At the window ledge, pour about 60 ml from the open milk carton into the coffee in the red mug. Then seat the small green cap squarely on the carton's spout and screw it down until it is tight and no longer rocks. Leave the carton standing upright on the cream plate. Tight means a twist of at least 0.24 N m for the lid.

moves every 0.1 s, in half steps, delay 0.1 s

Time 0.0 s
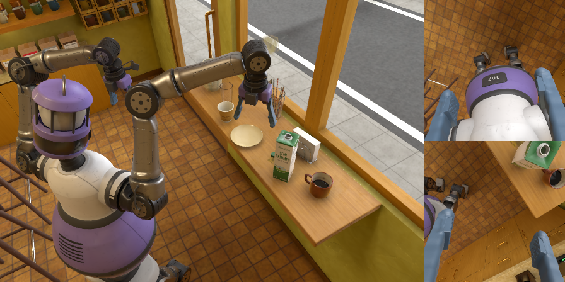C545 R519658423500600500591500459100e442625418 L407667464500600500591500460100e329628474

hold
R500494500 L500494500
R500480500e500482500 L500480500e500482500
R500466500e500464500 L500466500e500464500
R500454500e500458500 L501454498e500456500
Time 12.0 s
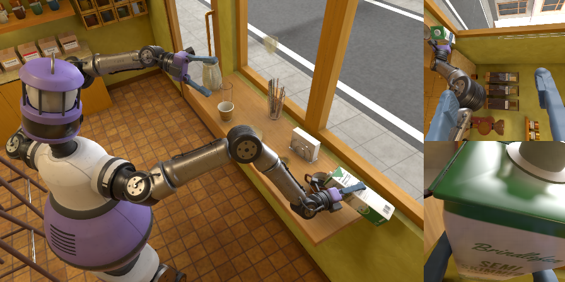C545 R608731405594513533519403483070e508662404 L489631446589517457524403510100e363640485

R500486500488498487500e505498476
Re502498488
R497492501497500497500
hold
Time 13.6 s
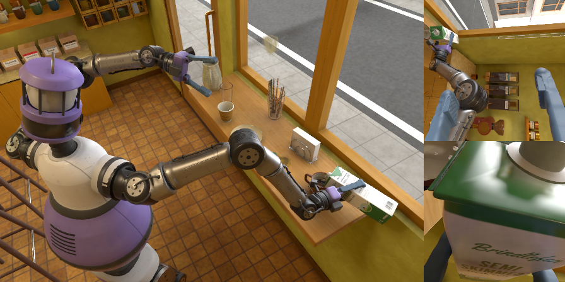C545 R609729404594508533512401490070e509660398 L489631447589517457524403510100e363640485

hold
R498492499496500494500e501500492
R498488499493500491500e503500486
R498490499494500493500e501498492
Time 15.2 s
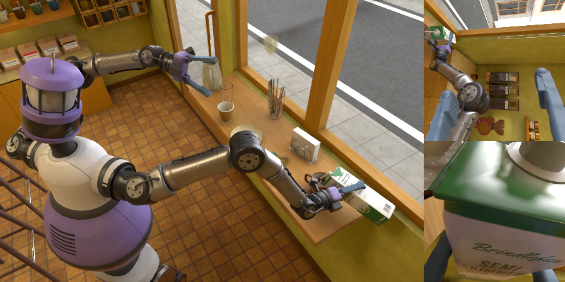C545 R608732405593516534524405479070e510658392 L489631446589517457524403510100e363640485

R492500503517500522500
R495496502508500512500
hold
hold
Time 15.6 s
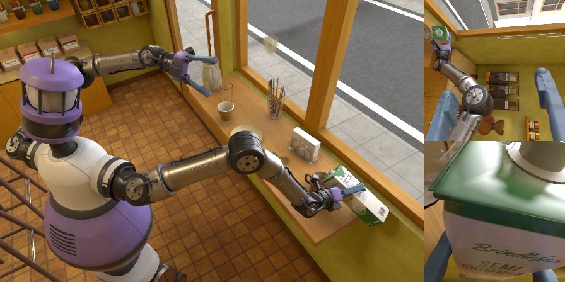C545 R607733405590523536534411471070e509656390 L489631447589517457524403510100e363640485

hold
R497494501
hold
hold
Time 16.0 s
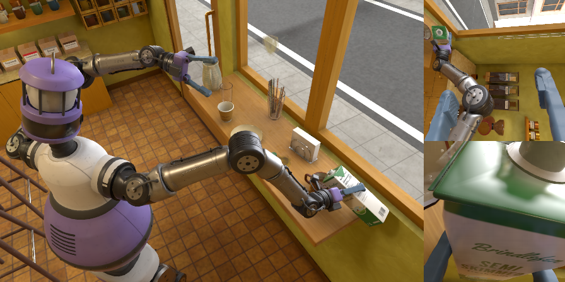C545 R607733406590523536534411471070e509656390 L489631446589517457524403510100e363640485

R498494499499500497500
hold
hold
hold
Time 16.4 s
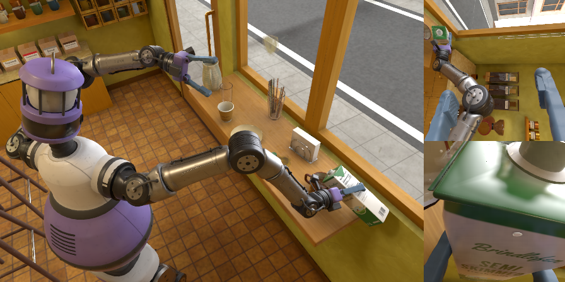C545 R607732406591523536534411471070e509656390 L489631446589517457524403510100e363640485

hold
hold
hold
hold
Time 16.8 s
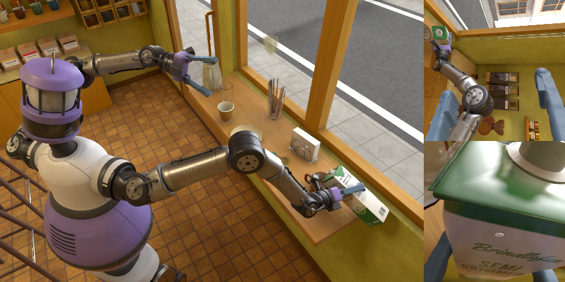C545 R607732406591523536534411471070e509656390 L489631447589517457524403510100e363640485

hold
hold
hold
hold
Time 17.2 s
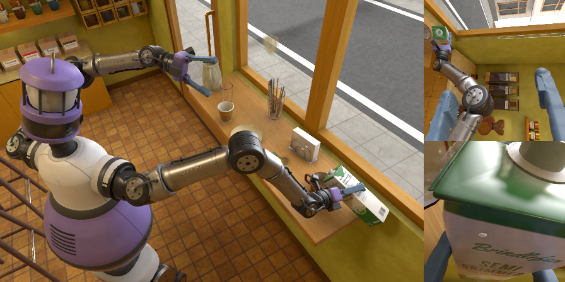C545 R607732406591523536534411471070e509656390 L489631447589517457524403510100e363640485

hold
hold
hold
hold
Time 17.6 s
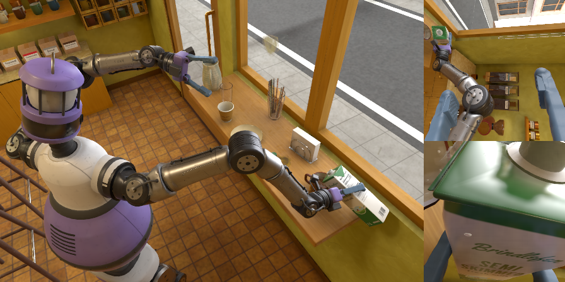C545 R607732406591523536534411471070e509656390 L489632447589517457524403510100e363640485

hold
hold
hold
hold
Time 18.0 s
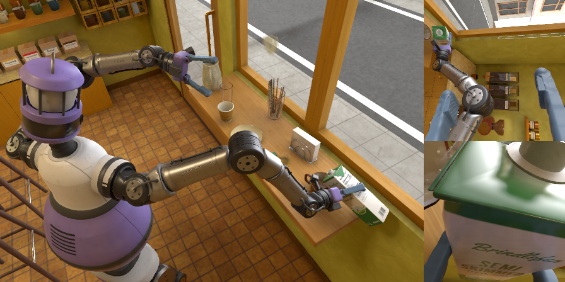C545 R607732406591523536534411471070e509656390 L489631447589517457524403510100e363640485

hold
hold
hold
hold
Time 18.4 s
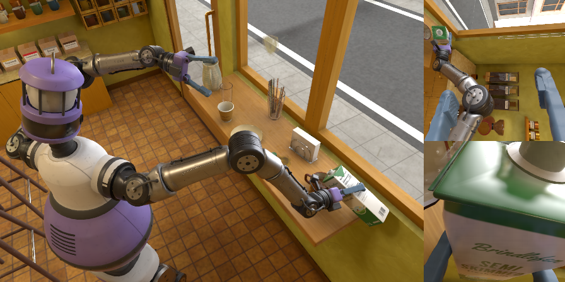C545 R607732406591523536534411471070e509656390 L489631447589517457524403510100e363640485

hold
hold
hold
hold
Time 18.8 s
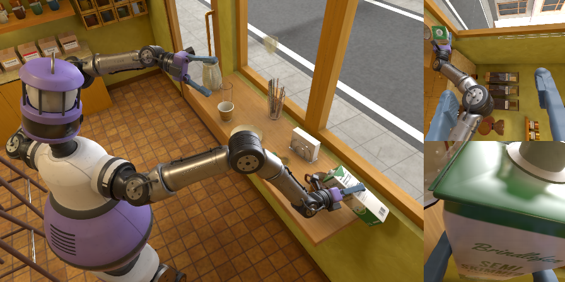C545 R607732406591523536534411471070e509656390 L489631447589517457524403510100e363640485

hold
hold
hold
hold
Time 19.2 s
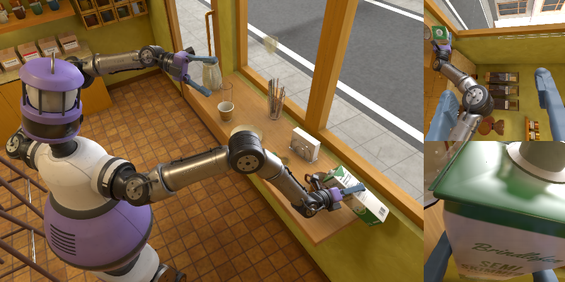C545 R607732406591523536534411471070e509656390 L489631447589517457524403510100e363640485

hold
hold
hold
hold
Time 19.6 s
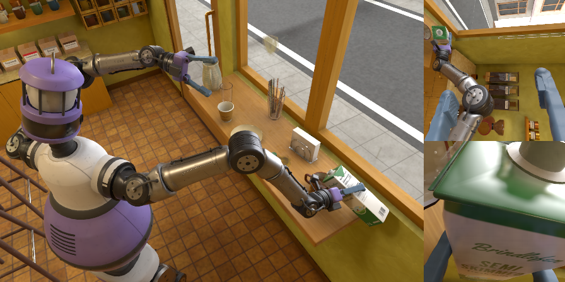C545 R607732406591523536534411471070e509656390 L489631447589517457524403510100e363640485

hold
hold
hold
hold
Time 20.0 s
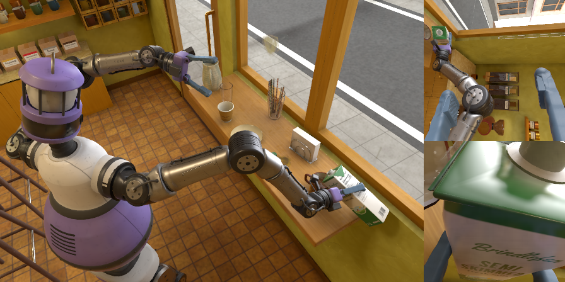C545 R607732406591523536534411471070e509656390 L489631447589517457524403510100e363640485

hold
hold
hold
hold
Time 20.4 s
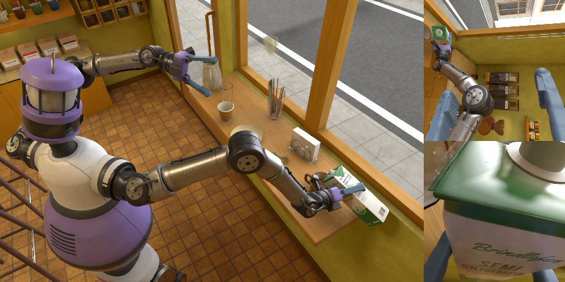C545 R607732406591523536534411471070e509656390 L489632447589517457524403510100e363640485

hold
hold
hold
hold
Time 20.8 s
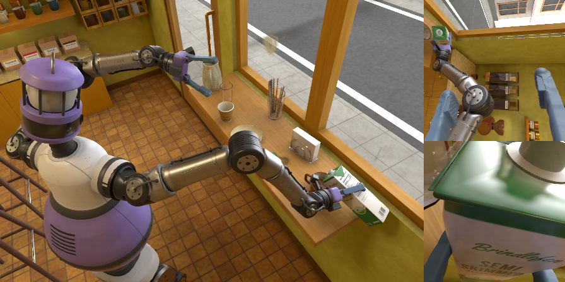C545 R607732406591523536534411471070e509656390 L489631447589517457524403510100e363640485

hold
hold
hold
hold
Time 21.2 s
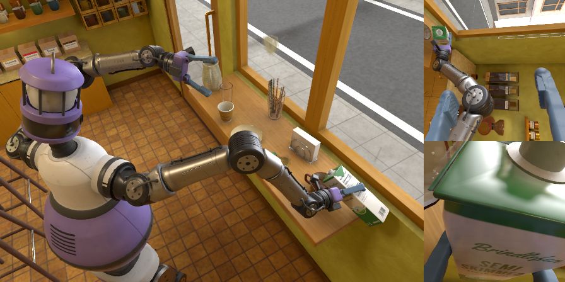C545 R607732406591523536534411471070e509656390 L489631447589517457524403510100e363640485

hold
hold
hold
hold
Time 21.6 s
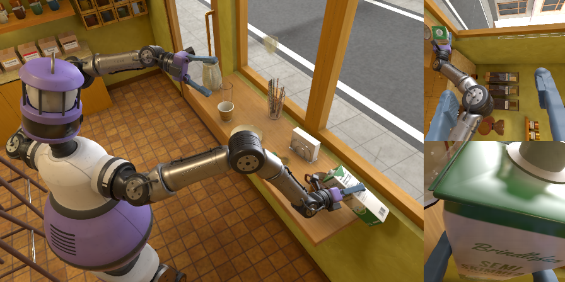C545 R607732406591523536534411471070e509656390 L489632447589517457524403510100e363640485

hold
hold
hold
hold
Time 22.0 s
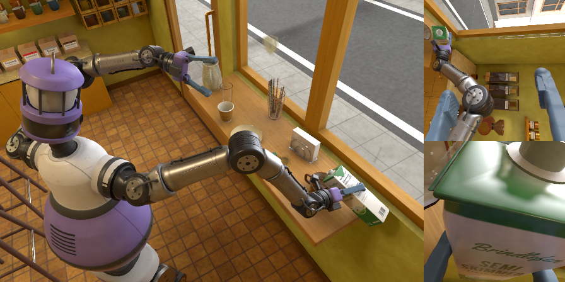C545 R607732406591523536534411471070e509656390 L489631447589517457524403510100e363640485

hold
hold
hold
hold
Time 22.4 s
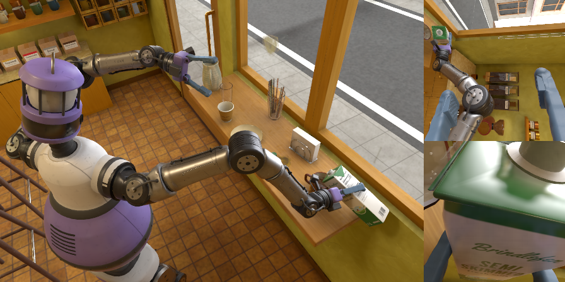C545 R607732406591523536534411471070e509656390 L489631447589517457524403510100e363640485

hold
hold
hold
hold
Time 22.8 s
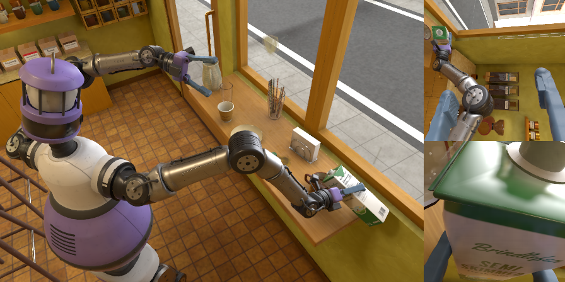C545 R607732406591523536534411471070e509656390 L489631447589517457524403510100e363640485

hold
hold
hold
hold
